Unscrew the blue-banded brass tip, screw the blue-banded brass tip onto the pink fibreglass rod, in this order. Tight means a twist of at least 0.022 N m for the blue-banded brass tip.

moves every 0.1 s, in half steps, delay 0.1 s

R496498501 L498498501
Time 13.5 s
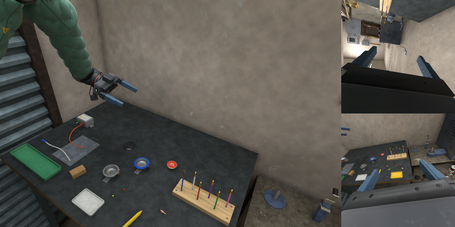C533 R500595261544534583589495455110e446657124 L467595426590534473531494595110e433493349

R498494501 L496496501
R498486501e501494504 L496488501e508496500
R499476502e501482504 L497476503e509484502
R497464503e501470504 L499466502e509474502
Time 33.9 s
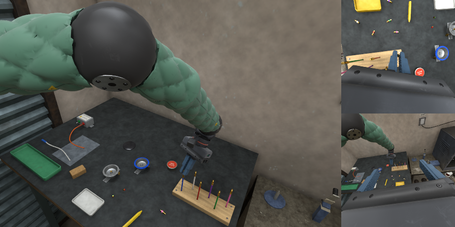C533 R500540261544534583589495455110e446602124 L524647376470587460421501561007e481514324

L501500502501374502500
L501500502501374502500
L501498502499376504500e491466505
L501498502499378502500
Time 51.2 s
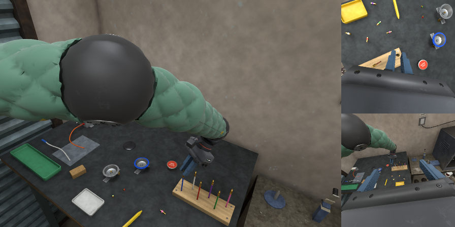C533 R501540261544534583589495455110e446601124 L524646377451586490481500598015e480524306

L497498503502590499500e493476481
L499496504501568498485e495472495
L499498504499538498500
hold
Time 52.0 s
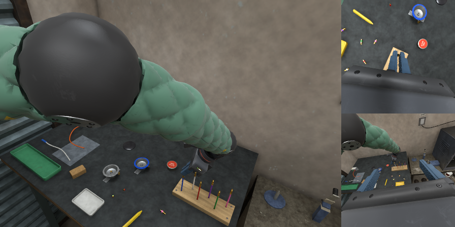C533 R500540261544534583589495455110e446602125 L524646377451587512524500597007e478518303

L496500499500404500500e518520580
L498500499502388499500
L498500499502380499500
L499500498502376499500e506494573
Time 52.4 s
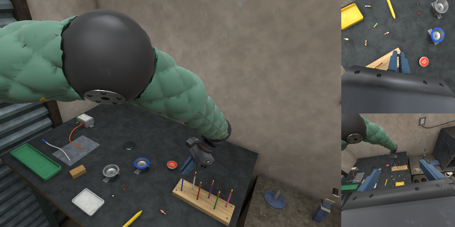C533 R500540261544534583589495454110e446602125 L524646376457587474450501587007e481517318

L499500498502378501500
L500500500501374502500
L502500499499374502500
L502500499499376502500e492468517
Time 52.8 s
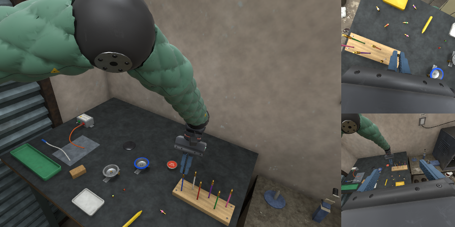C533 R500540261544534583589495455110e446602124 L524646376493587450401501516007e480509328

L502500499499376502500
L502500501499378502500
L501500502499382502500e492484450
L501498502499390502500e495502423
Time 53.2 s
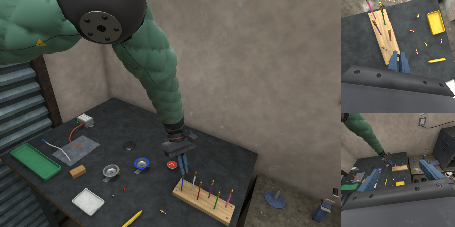C533 R500540261544534583589495454110e446602124 L525646376534586463425501434007e477499323

L501498502497410503500e497516422
L499498502496430501500
L499498502498460501500e499512465
L499498502498484501500
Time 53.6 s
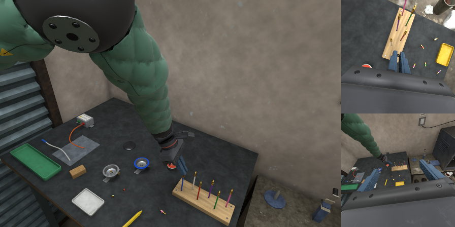C533 R501540260544534583589495455110e446602125 L525646377547587484466501406007e475500311

hold
hold
L496498501
hold
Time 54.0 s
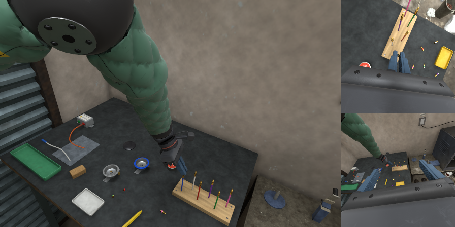C533 R501540261544534583589495454110e446601125 L525646377547587484468500405007e475500310

hold
hold
L498498501500500500510
L498498501500500500508
hold
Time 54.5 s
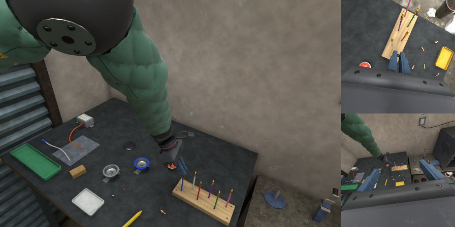C533 R500540261544534583589495455110e446601124 L525646377547587484468500405007e475500310

hold
hold
hold
hold
hold
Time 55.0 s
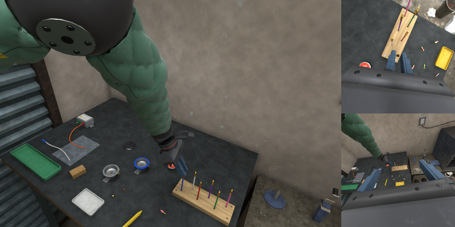C533 R501540261544534583589495454110e446601124 L525646376547587484468500405015e475500310

L497498503500502500500
L497498503500526500500
L498498501499560498500
L498500501498590501500
L496500501498610501500e521550552
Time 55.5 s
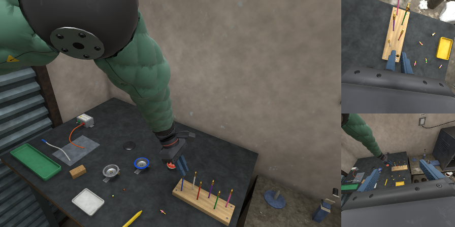C533 R500540261544534583589495454110e446601125 L525646376538587468435500424015e477504315

L494498502500620500500
L494496500499622498500
L493496498500622500500e516564514
L494496500500620500500
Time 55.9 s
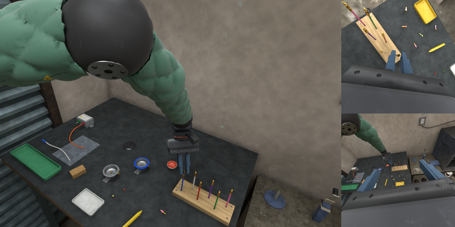C533 R501540261544534583589495454110e446601124 L525646376500587450400500501015e480513320

L492498502500622500500
L493500504500620500500e508562477
L495498504500622500500e504554463
L495498504500622500500
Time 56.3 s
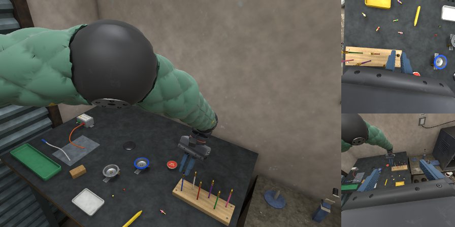C533 R501540261544534583589495454110e446601124 L524646377461587469438500578015e481522314

L497498503500618500500e495538439
L497498503500614500500e492510450
L497496505502596499500e493482475
L497496505502576499485e493470491
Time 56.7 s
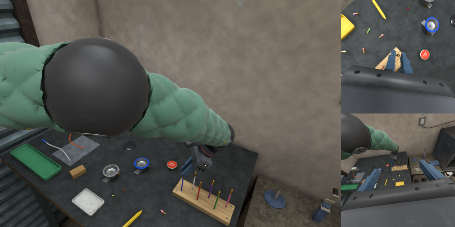C533 R501540260544534583589495455110e446601124 L524646377450586507513500599015e479520303

L499498504500544500500
hold
hold
L499500502499496498500
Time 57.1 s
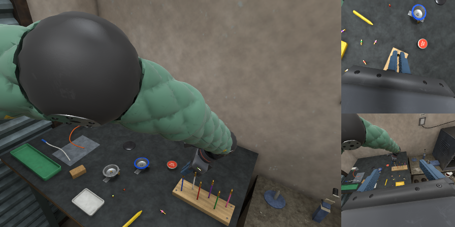C533 R500540261544534583589495454110e446601125 L524646377452586516533500595007e478517302

L496500501499472498500
L498500501501440498500
L496500501502410499500
L498500499502390499500e517518584
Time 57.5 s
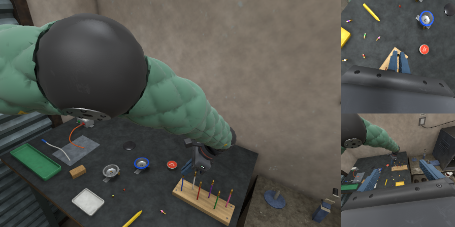C533 R501540261544534583589495455110e446601125 L524646377450586497495500600007e480518309

L498500499502382499500
L498500501502378499500
L499500498502376499500e503488562
L500500500501374502500
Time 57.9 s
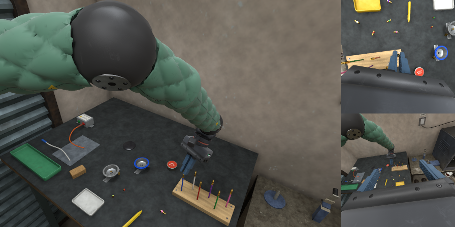C533 R500540261544534583589495454110e446601124 L524646376471587460420501560007e481513324

L500500500501378502500
L502500499499378502500e493470519
L502500499499374502500
L502500501499376502500
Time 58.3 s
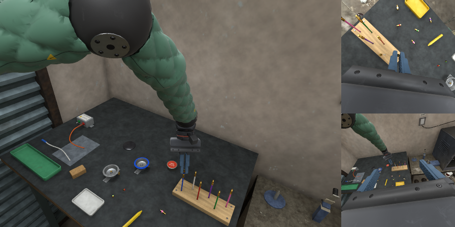C533 R500540261544534583589495455110e446602124 L525646376514586452403502475007e478503328

L501500502499382502500e493484454
L501500502499388502500e495500429
L501500502497406503500e495510424
L501500502496424501510e496514433
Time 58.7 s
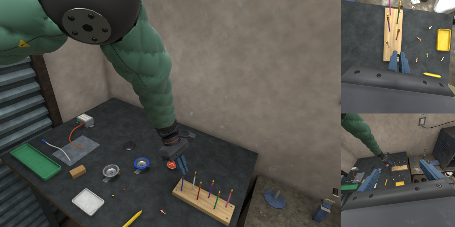C533 R501540260544534583589495455110e446602125 L525646376543587476449501414007e476499316

L499500502496454501508
L499500502498480501500
L497498503498496501500
L496496501498502501500
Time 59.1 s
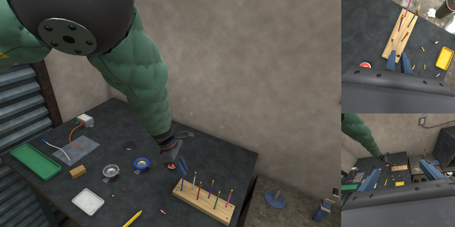C533 R501540261544534583589495455110e446602125 L525646377547587484468500405015e475500310

L496496499500528500500
L498496499500560500500
L498498499500588500500
L496500501500610500500
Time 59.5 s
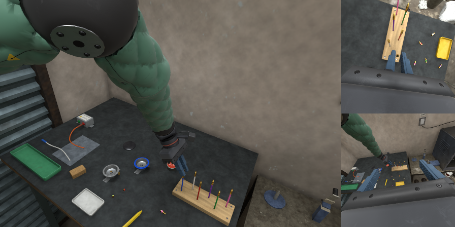C533 R500540260544534583589495454110e446601124 L525646376538587468435500424015e477503315

L494500502500618500500
L494498502498622501500e518558534
L494496500498622501500
L492496502500620500500
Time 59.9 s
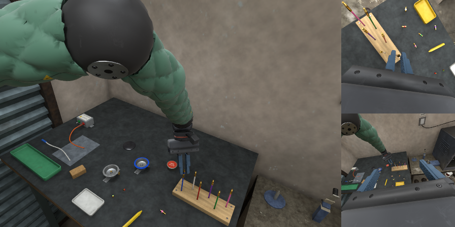C533 R501540261544534583589495455110e446601124 L525646376499587450400500502015e480513321

L492498500500620500500
L494498502500620500500
L494498502500620500500e504554463
L495498504500620500500
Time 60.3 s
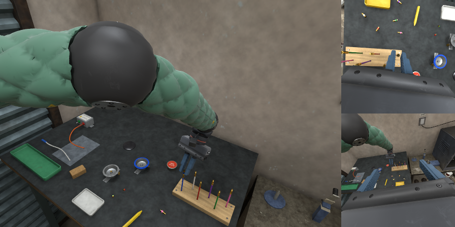C533 R501540261544534583589495454110e446601124 L524646376461587469438500579015e481522313

L497498505500618500500e494532441
L497498505500614500500e492510450
L497498505500596500500e494484477
L497498505500574500485e494474493
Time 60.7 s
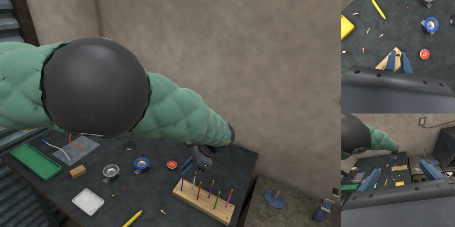C533 R501540261544534583589495455110e446601125 L524646377450586506513500599015e479521303

L499498502499544498500
hold
L499498502
L499498502500496500500
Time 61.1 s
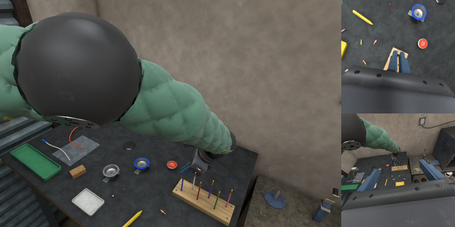C533 R500540261544534583589495454110e446601125 L524646377453587516532500595007e478517301

L498498501500472500500
L498498501501440498500e515520554
L498498501501410498500
L498498501500390500500
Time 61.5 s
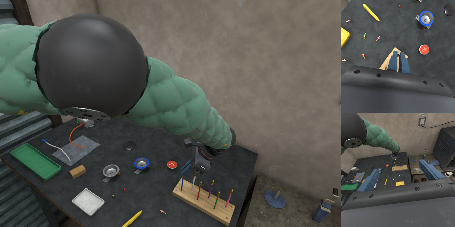C533 R501540261544534583589495455110e446601125 L524646377450587497495500600007e480518310

L498498501500380500500e513510582
L500498500502376499500
L500498500502378501500e502488560
L502498499502374501500
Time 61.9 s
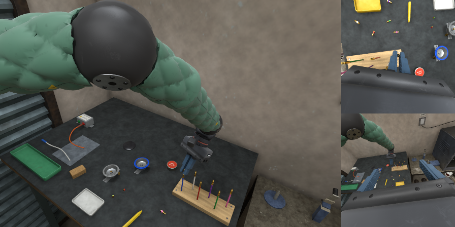C533 R500540261544534583589495455110e445601124 L524646376470587460421501561007e481513324

L502498499501376502500
L502498499499374502500e492466523
L502498501499374502500
L501498502499376502500
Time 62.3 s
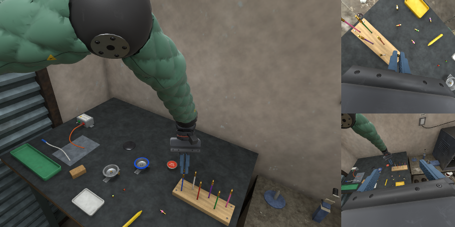C533 R500540261544534583589495455110e446602124 L525646376513587452403502476007e478503328

L501498502499382502500e492482458
L501498504497386503500e495500429
L501498504497402503500e496512420
L499498502496424501500e497518430
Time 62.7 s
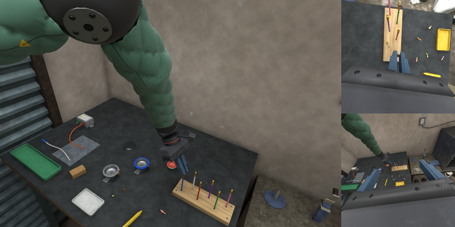C533 R501540261544534583589495455110e446602124 L525646376543587475449501414007e476499315

L499498502498454501500
L497498503498482501500
hold
hold
